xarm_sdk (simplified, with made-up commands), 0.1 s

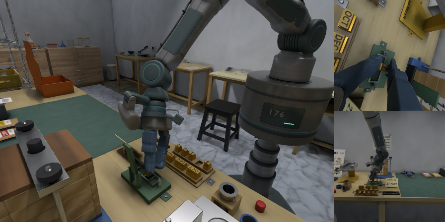R 670 -319 827, 47 21 -86, 88 -23 42, 20. Base. Camera 984 -114 1157, -81 -42 -40, -47 88 3
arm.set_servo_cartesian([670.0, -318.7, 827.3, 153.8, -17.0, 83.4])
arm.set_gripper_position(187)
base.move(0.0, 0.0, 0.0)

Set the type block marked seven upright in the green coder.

arm.set_servo_cartesian([669.2, -321.0, 822.2, 153.4, -16.9, 83.3])
arm.set_gripper_position(0)
base.move(0.1, 0.0, 0.0)
